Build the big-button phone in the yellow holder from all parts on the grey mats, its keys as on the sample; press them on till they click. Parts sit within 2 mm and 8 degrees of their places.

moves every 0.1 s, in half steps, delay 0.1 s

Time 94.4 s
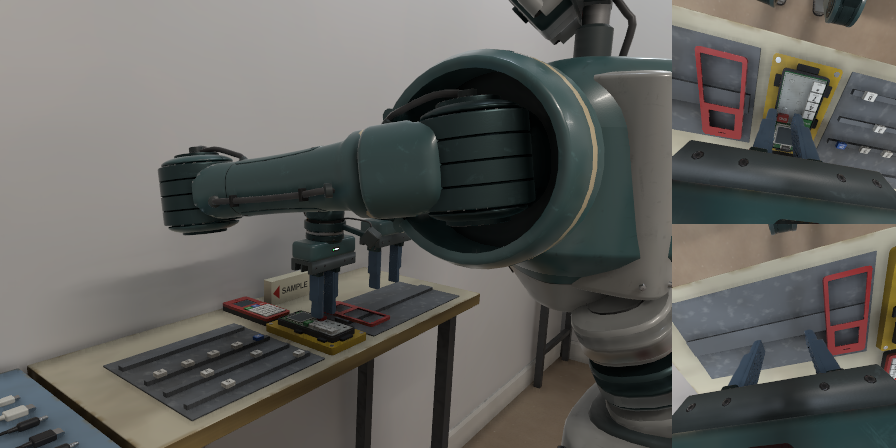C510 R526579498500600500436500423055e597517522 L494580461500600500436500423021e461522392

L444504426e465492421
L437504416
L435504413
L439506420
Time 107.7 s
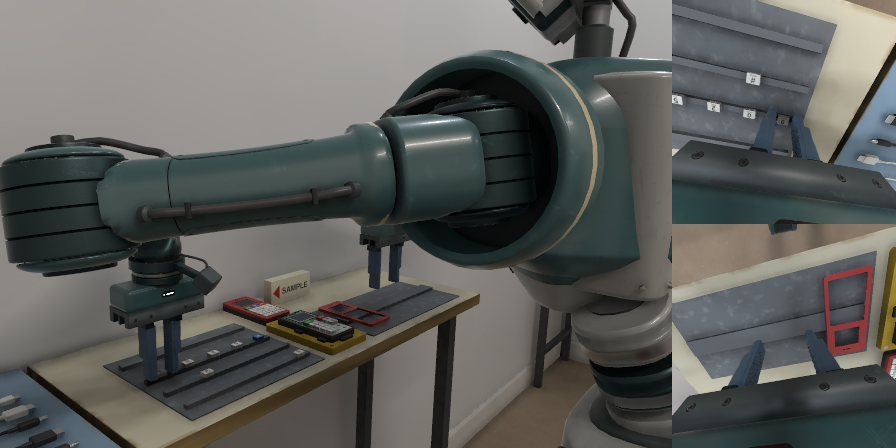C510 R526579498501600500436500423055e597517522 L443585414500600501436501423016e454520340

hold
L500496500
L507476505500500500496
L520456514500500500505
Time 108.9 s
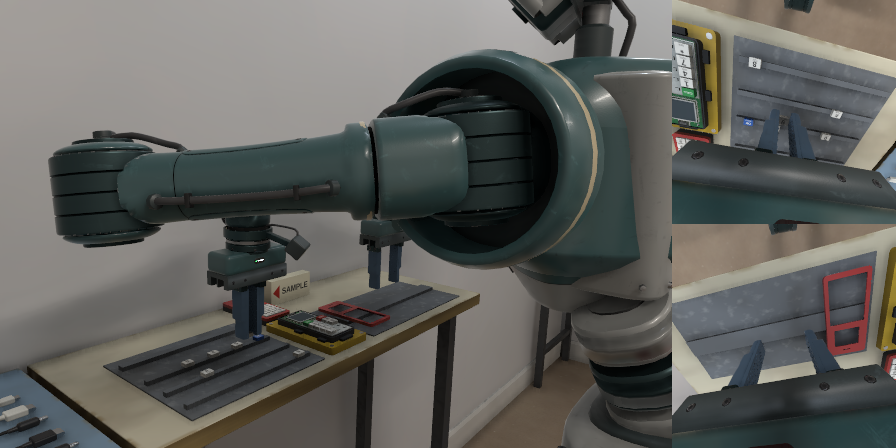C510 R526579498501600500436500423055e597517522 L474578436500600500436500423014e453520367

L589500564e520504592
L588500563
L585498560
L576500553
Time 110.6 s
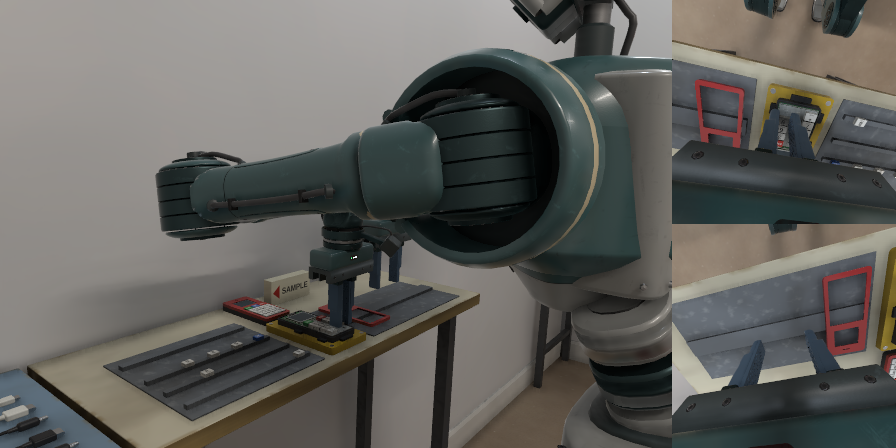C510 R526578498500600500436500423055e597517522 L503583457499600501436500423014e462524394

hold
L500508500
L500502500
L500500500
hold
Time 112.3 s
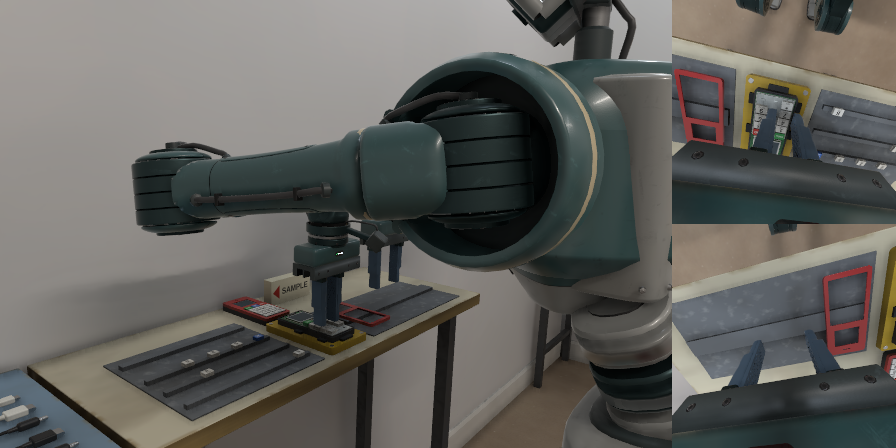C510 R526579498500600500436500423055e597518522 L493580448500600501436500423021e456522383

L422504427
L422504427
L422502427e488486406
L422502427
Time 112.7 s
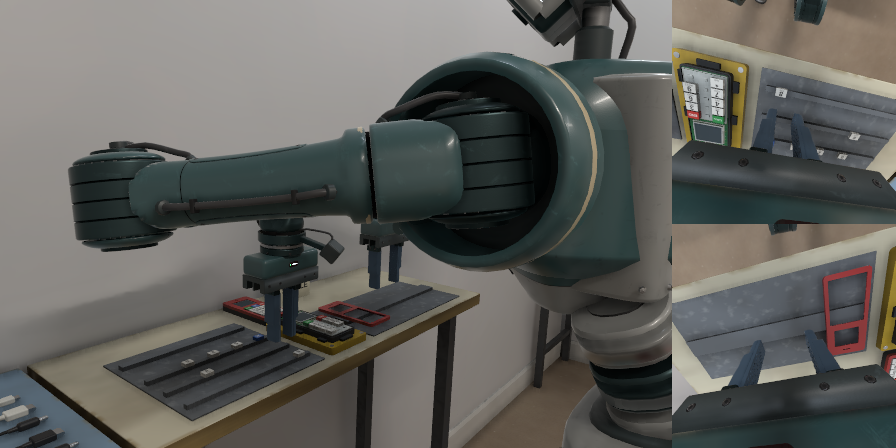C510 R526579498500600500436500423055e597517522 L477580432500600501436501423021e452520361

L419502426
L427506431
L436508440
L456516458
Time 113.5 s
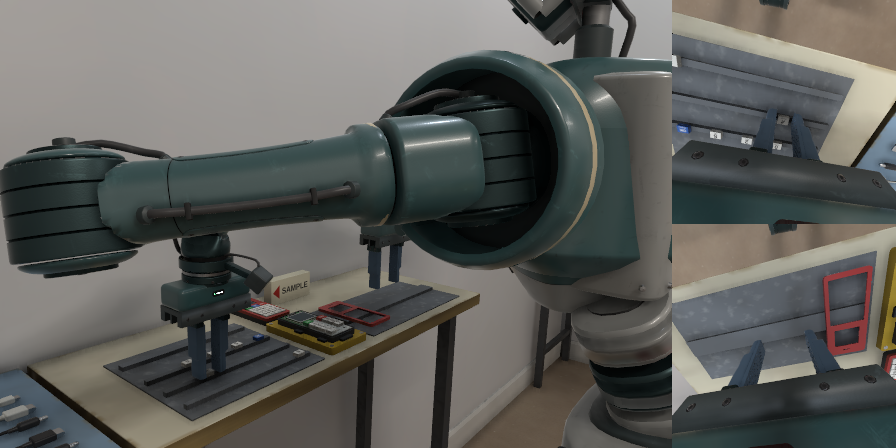C510 R526579498501600500436500423055e597517522 L459585415500600501436501423021e454520341

hold
L501500502500500500489
hold
L500500500
hold
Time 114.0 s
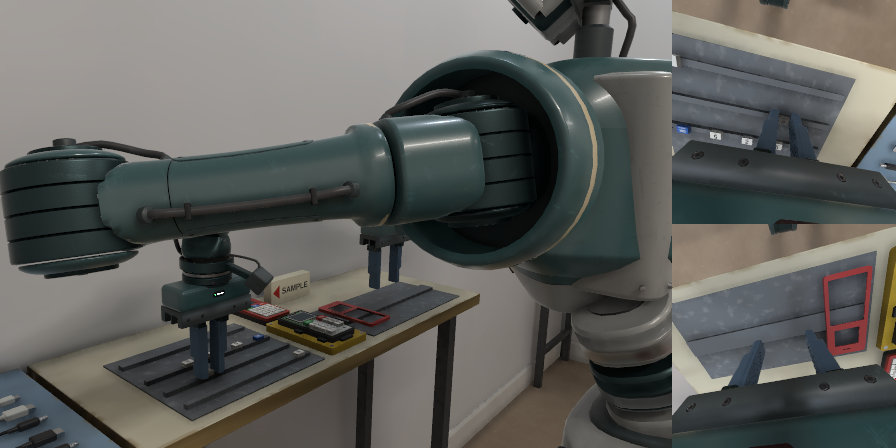C510 R526579498501600500436500423055e597517522 L459585415500600501436501423014e454520341

L504486502
L509464508500500500496
L528458525500500500505e493484529
L557474548e491490560
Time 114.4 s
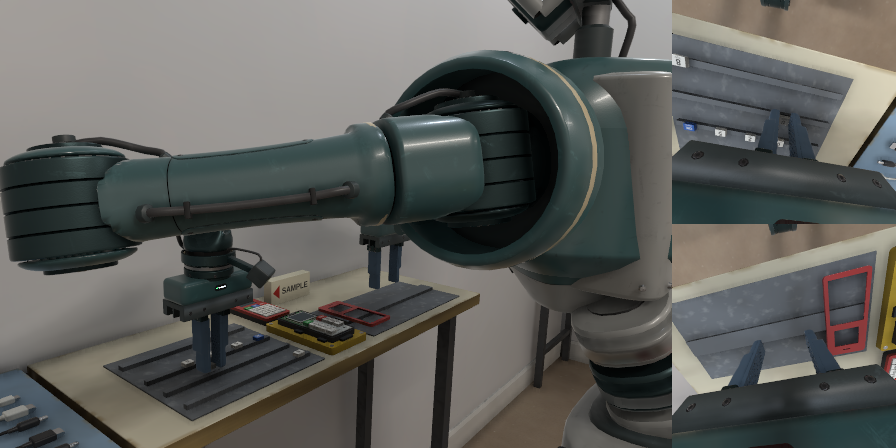C510 R526579498501600500436500423055e597517522 L460581417500600501436501423014e453518343

L577490567e491500586
L584498572
L583500570
L583500570
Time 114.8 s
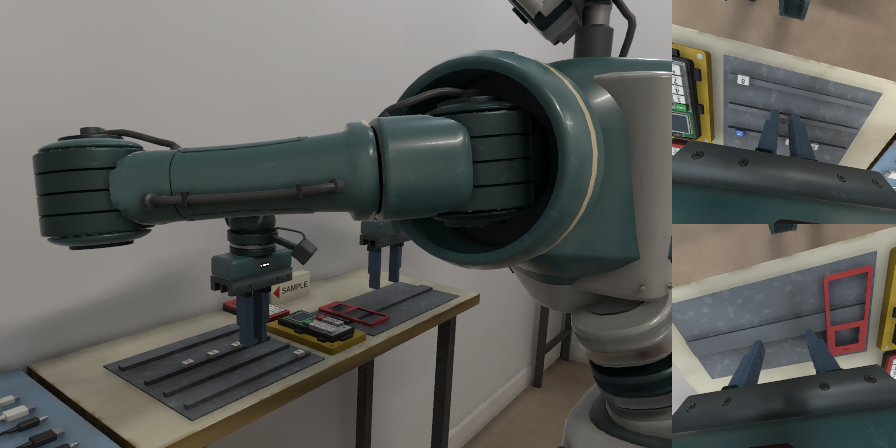C510 R526579498501600500436500423055e597517522 L479578432500600500436500423014e452519362

L583500570
L586500571
L582500568e530504598
L576500565e532498590
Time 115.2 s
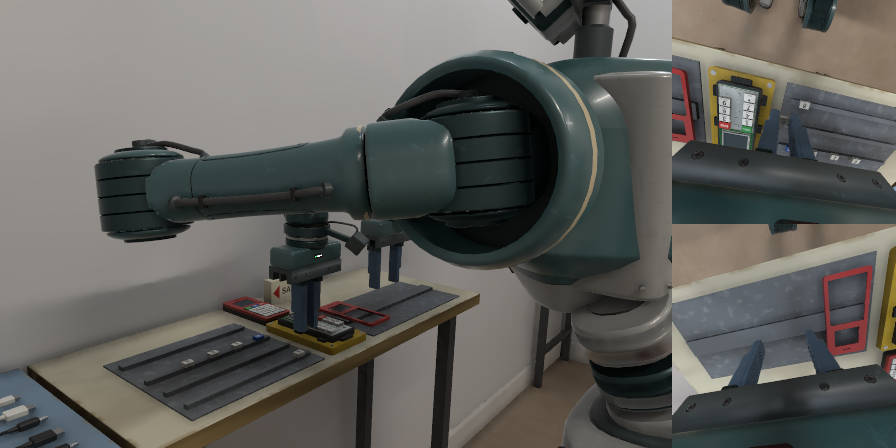C510 R526579498501600500436500423055e597517522 L494579445500600500436500423014e457521384

Re500494500 L561504551e531500570
L538512531e521508541
L518512515e514512520
hold
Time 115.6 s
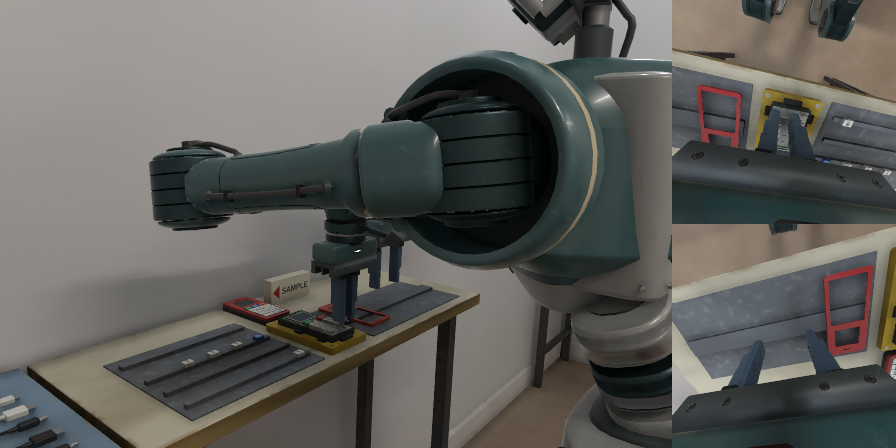C510 R526579498501600500436500423055e596517522 L505580455500600500436500423014e462523394

hold
hold
L500500500
L500502500
L500508500
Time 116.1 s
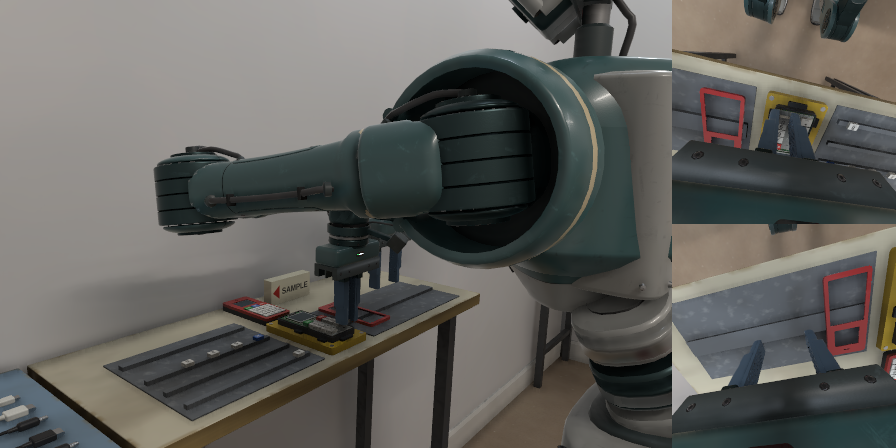C510 R526579498501600500436500423055e596516522 L505581455500600500436500423014e462523394

L500512500
L500514500
L500514500
L500514500
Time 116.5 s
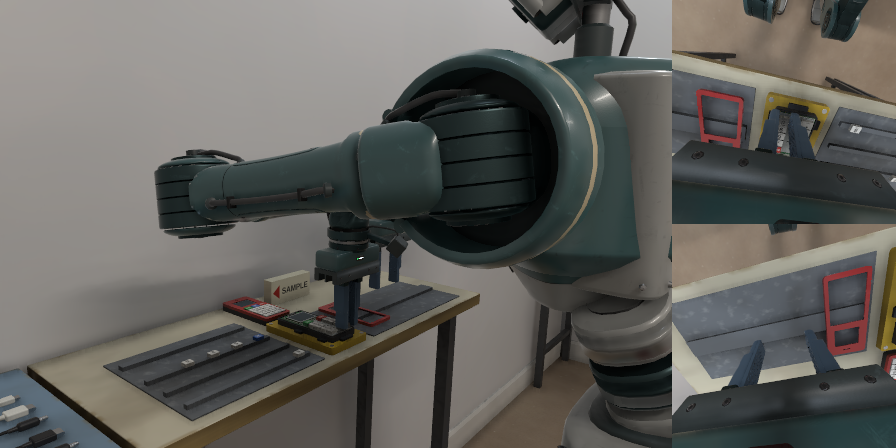C510 R526579498501600500436500423055e596516522 L505582455500600501436500423014e462524394

L502516499
hold
L502512499
L500504500
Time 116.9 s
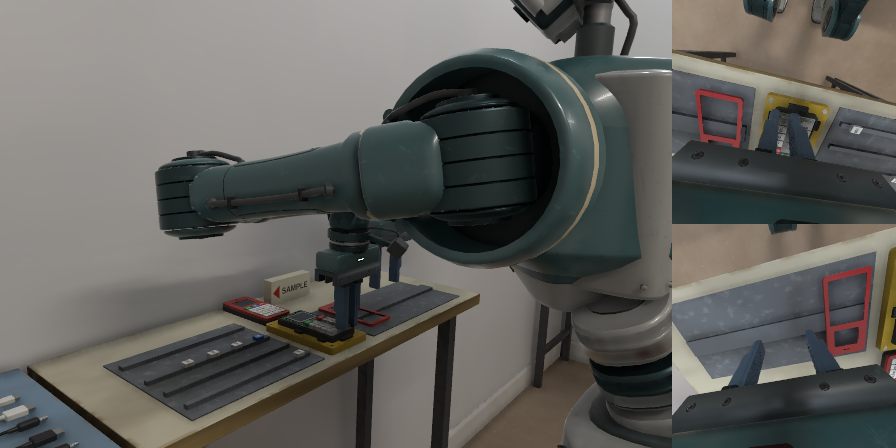C510 R526579498500600500436500423055e596516522 L505583455499600501436500423014e462524394

L500500500
hold
hold
L500500500500500500514
L502500499500500500507
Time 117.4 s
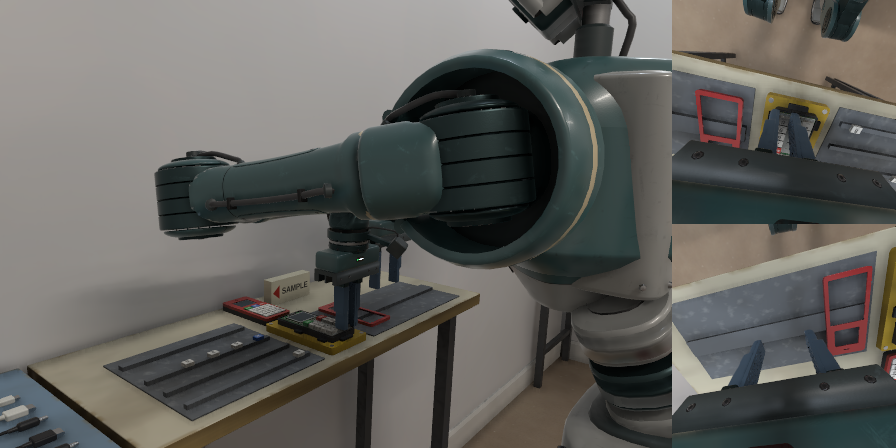C510 R526579498501600500436500423055e596516522 L505583455500600500436500423014e462524394

hold
L500500500
L500494500
L500484500
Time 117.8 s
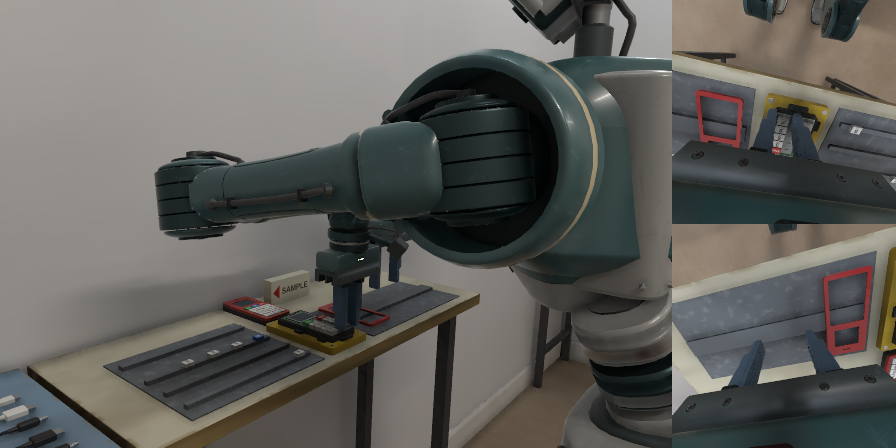C510 R526579498501600500436500423055e596516522 L505583455500600500436500423021e462524394

L486482499
L462490494
L436500488
L413504485
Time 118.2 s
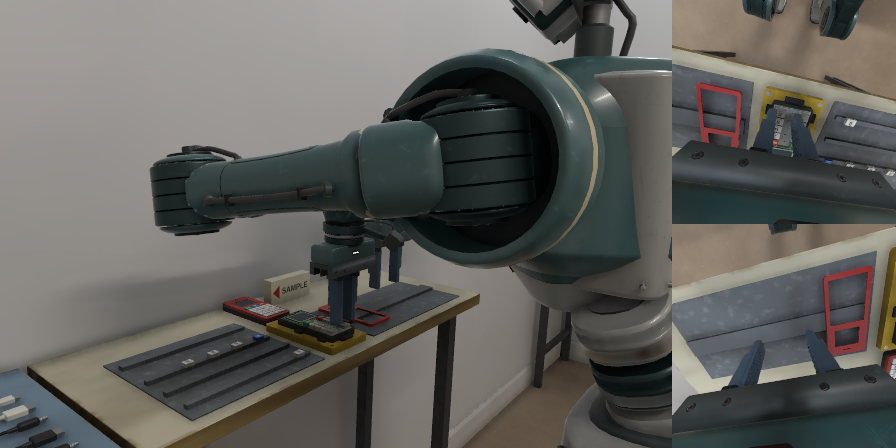C510 R526579498500600500436500423055e597516522 L500580454500600500436500423021e459522389

L402504482
L400504481e478488446
L408506483
L419508486
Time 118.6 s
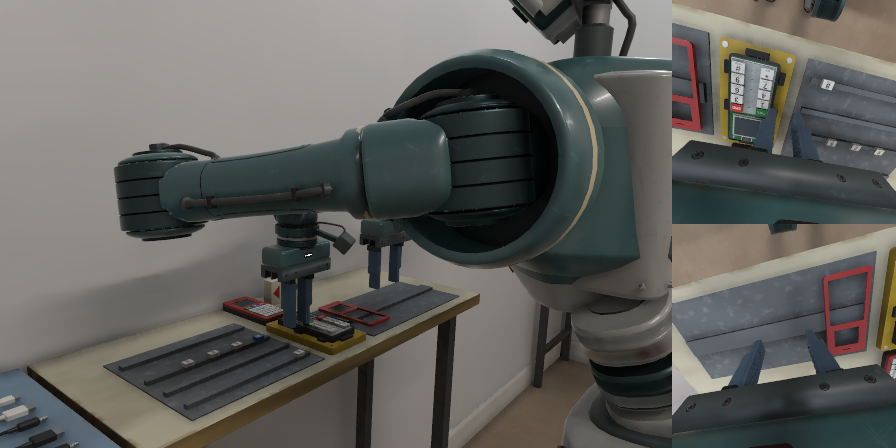C510 R526579498501600500436500423055e597517522 L480581450500600501436501423021e455521378

L443516489
L474524494
L495522498
hold
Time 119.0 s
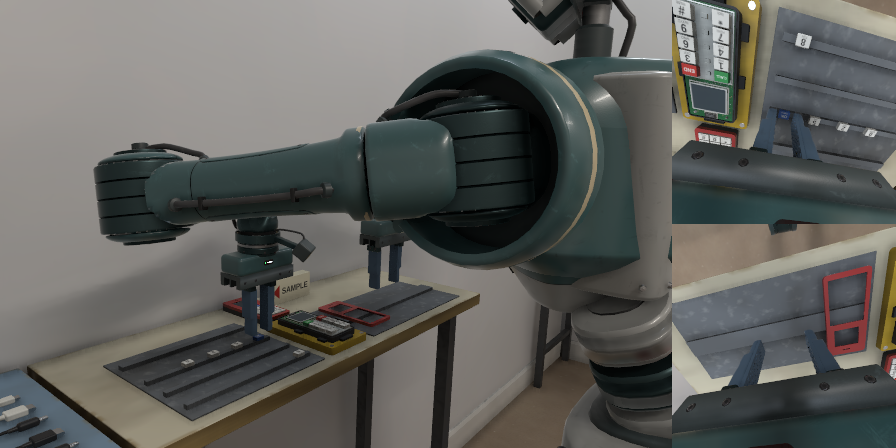C510 R526579498501600500436500423055e597516522 L470584448500600501436501423021e454522375

hold
L500502500
hold
hold
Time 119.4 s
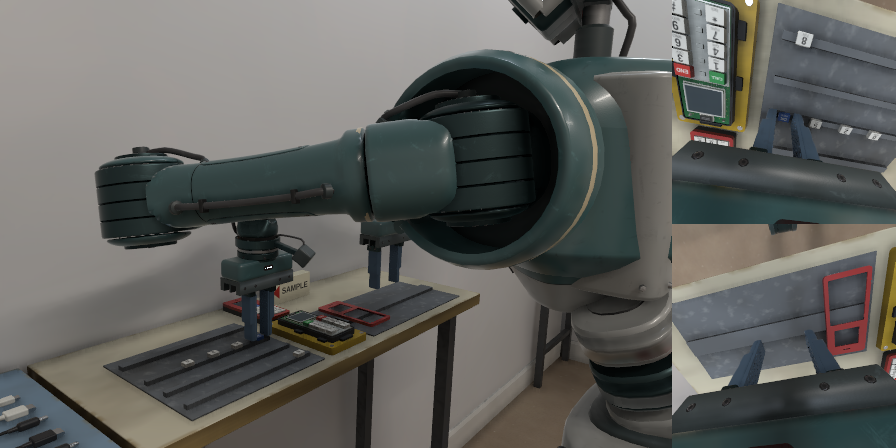C510 R526579498501600500436500423055e597516522 L470585448500600501436501423021e455523375

L500500500498500501500
hold
hold
hold
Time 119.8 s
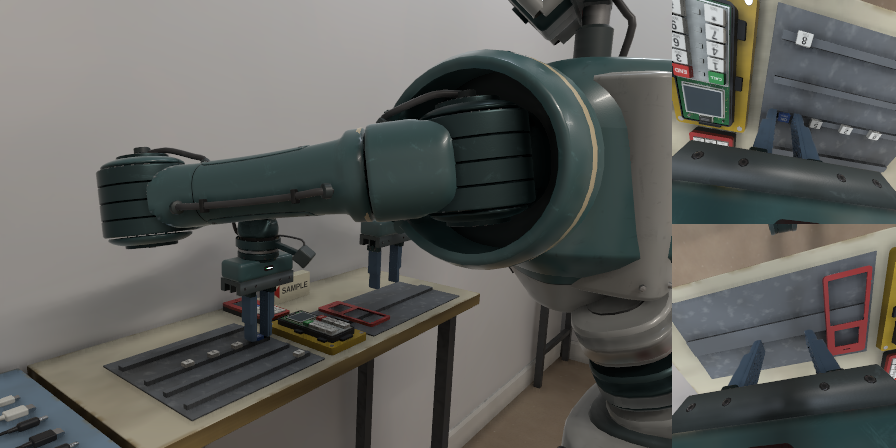C510 R526579498501600500436500423055e597516522 L470585448500600500436500423021e455523376

L500500500500500500489
hold
hold
hold
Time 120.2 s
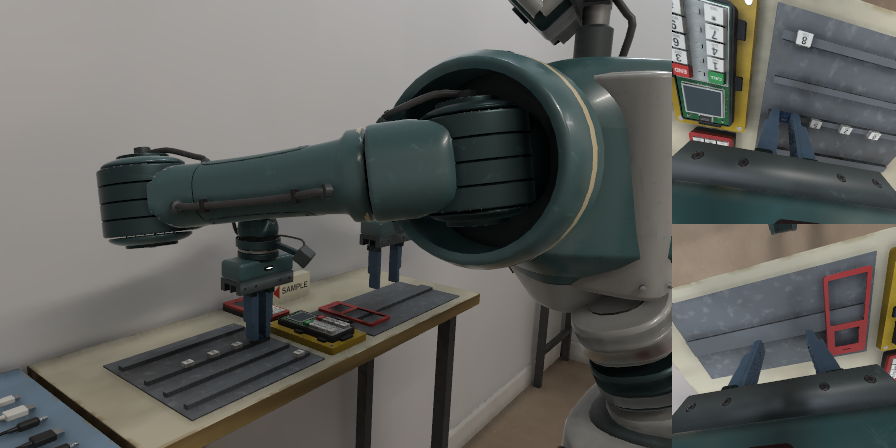C510 R526579498501600500436500423055e596516522 L470585448500600500436500423014e455523376

L504488502500500500496
L510464506500500500505
L533458518
L564472535
L583490545e521494566
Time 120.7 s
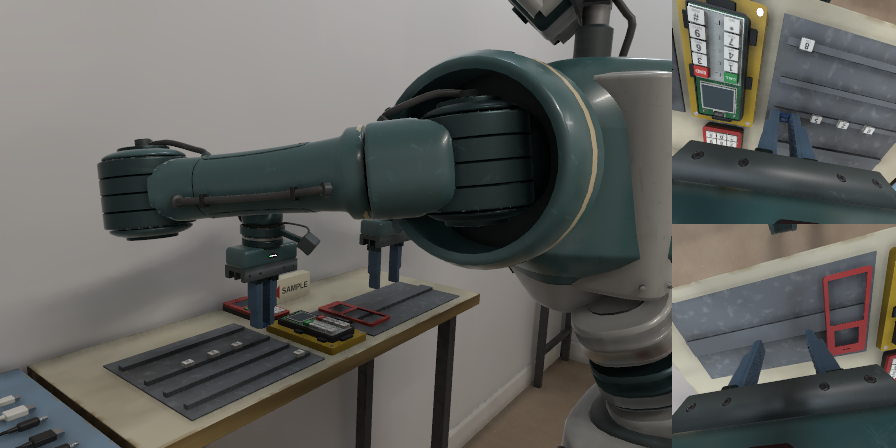C510 R526579498501600500436500423055e596516522 L475579451500600500436500423014e456520381

L584498547
L567504538502500499500
L542512522
L520512511
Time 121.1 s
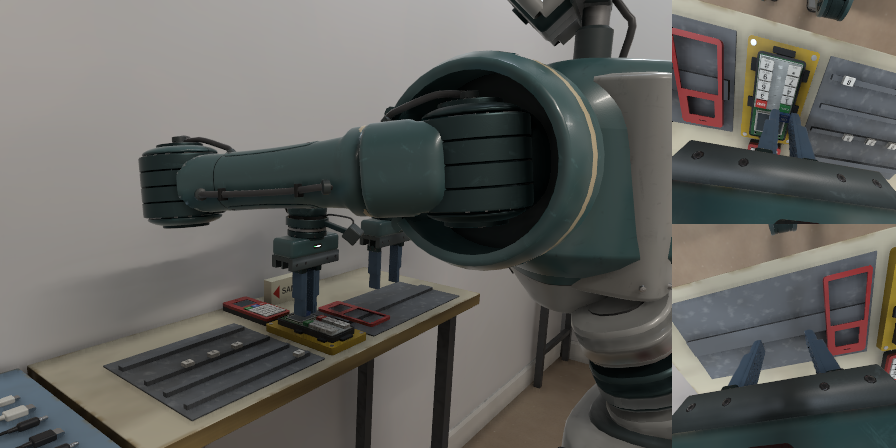C510 R526579498501600500436500423055e596517522 L491579460499600500436500424014e460521392

L506506503
L503502501
hold
hold
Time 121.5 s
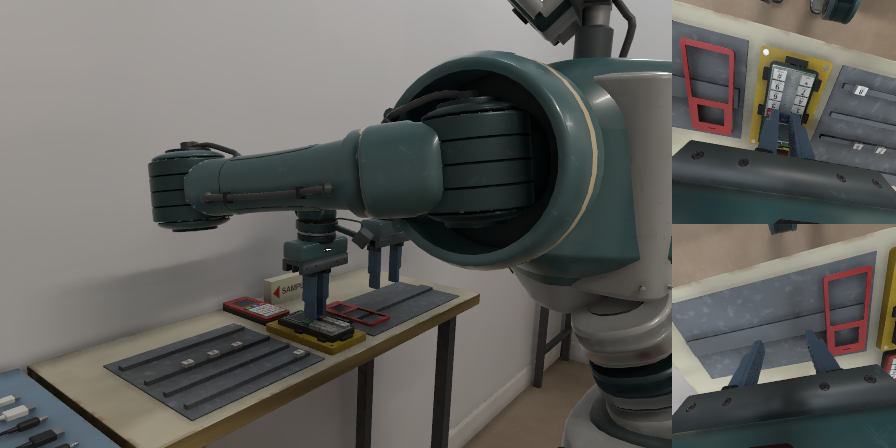C510 R526579498501600500436500423055e597517522 L492580461500600500436500423014e461522393

L500504500
L498506501
L498506501
L500506500
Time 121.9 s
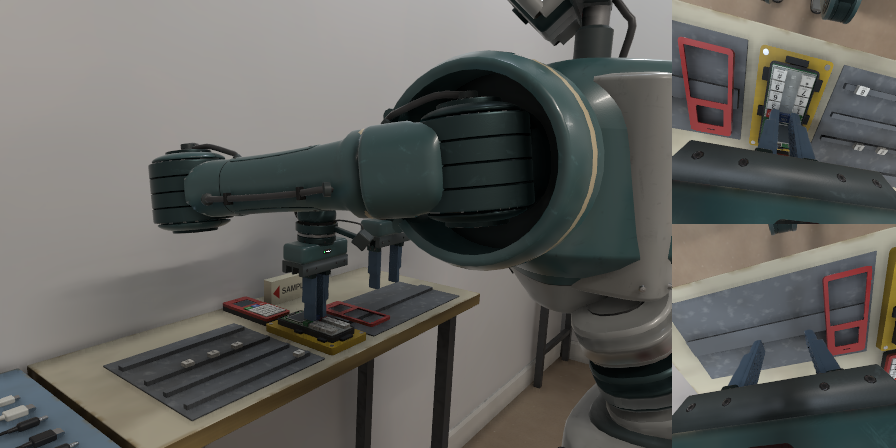C510 R526579498501600500436500423055e597517522 L492581461500600500436500423014e461522393

hold
hold
hold
L500500500500500500514
L500500500500500500507
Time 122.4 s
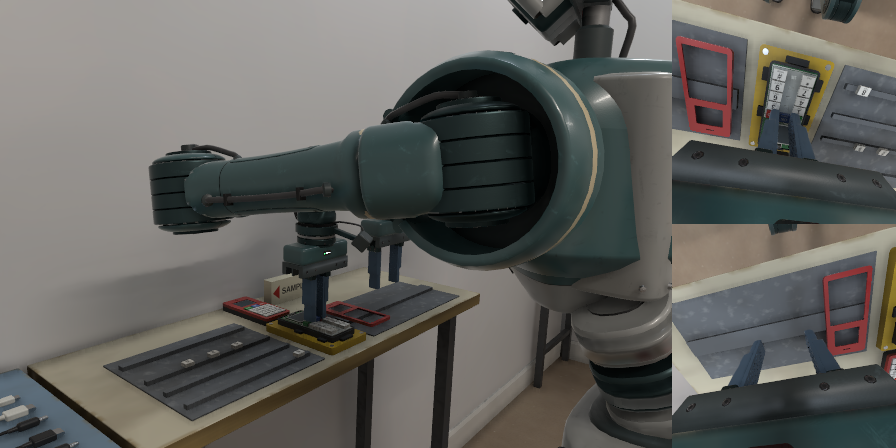C510 R526579498501600500436500423055e597517522 L492582461500600500436500424018e461522393

hold
hold
hold
L500496500
L499492498
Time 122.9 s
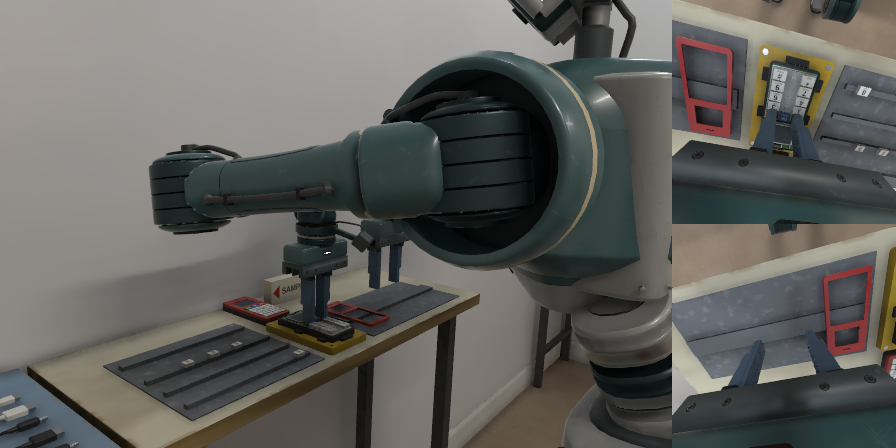C510 R526579498501600500436500423055e597517522 L492581461500600500436500424021e461522393

L490494487
L484498479
L487506485
L494514494
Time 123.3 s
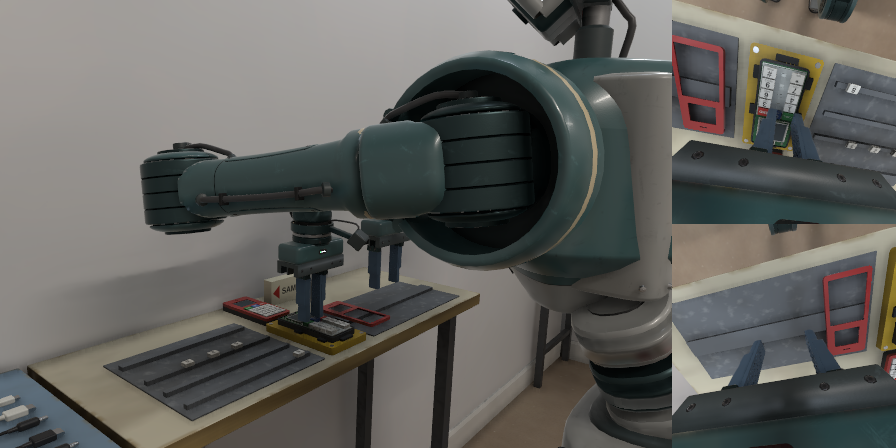C510 R526579498501600500436500423055e597517522 L490581458500600501436500423021e459522389

L500518500
L500520500
hold
L500516500
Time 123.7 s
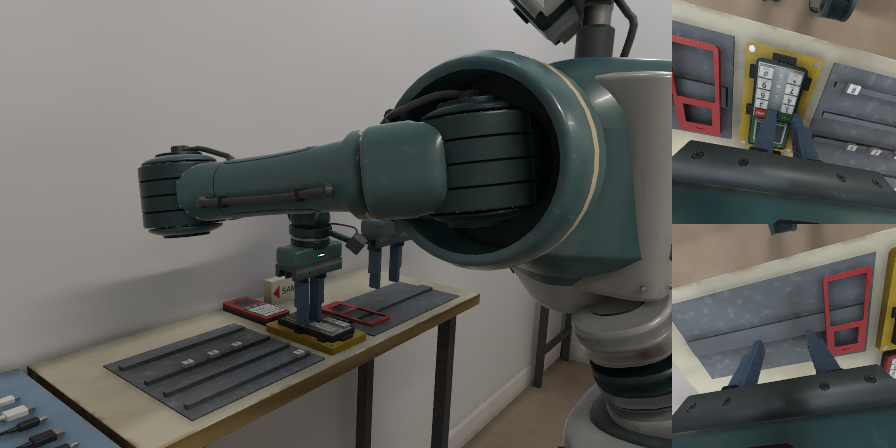C510 R526578498500600500436500423055e596517522 L490582458500600501436501424021e459523389

L500504500
L496492498
L480490486
L463492471
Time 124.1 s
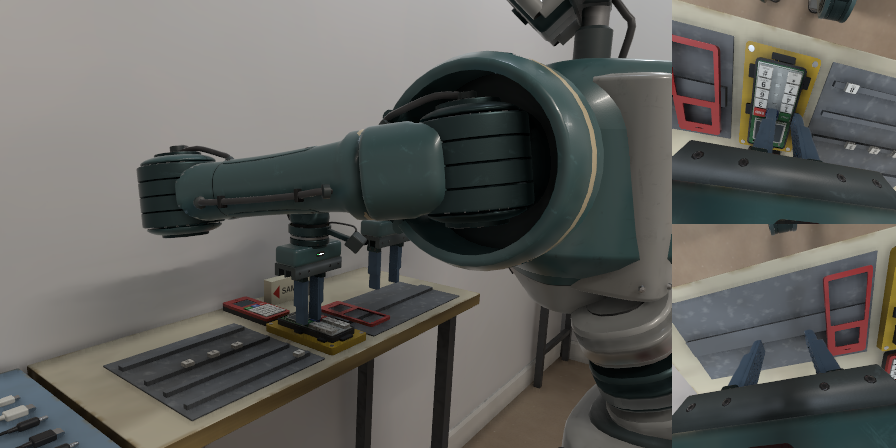C510 R526579498501600500436500423055e597517522 L488581457500600500436500423021e459522388

L445498455e478490446
L432502449e477486435
L425502444
L424502442
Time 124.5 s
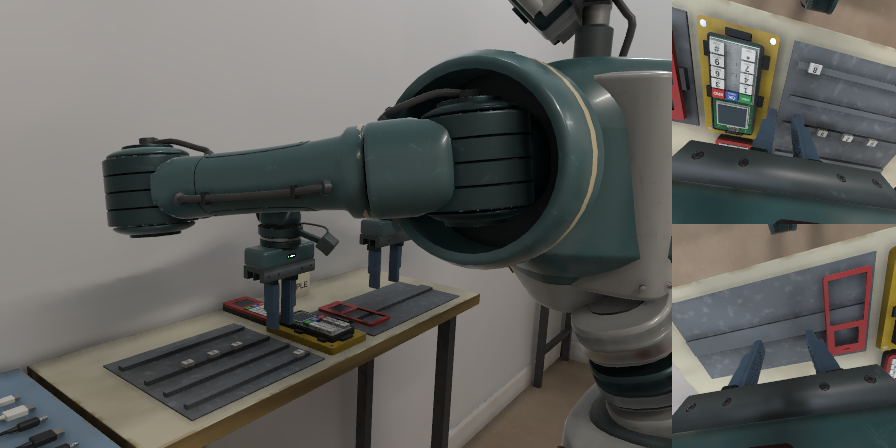C510 R526579498500600500436500423055e597516522 L475581446500600501436500423021e454520374

L425502441
L428504442
L437508450
L452512463
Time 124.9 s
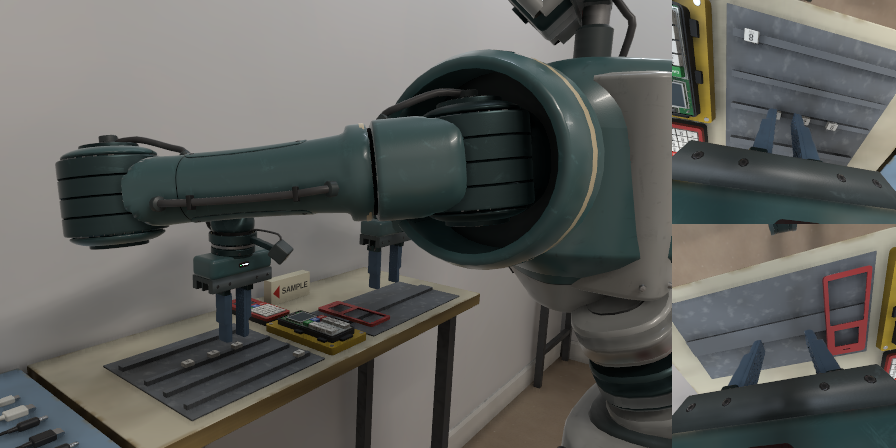C510 R526579498500600500436500423055e597516522 L460581434500600501436501424021e452520360

L472518479
L489522493
L500516500
hold
